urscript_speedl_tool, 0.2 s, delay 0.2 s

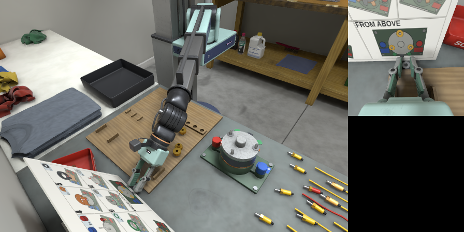R -150 557 310, -52 62 -59, -75 0 67, 19. Camera 581, -4 68 74, 100 6 0

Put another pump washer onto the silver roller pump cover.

speedl(in_tool([0.046, 0.000, -0.036, 0.00, 0.00, 0.00]), a=5)
rq_move(205)
